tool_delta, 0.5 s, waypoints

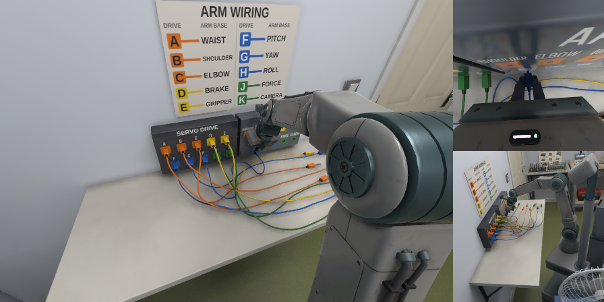R 107 399 568, -16 88 46, 94 0 34, 15. Base. Head 6 36. Camera 464, 0 58 81, 100 0 0

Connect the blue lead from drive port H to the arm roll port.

R513500507500501501485 B500500500
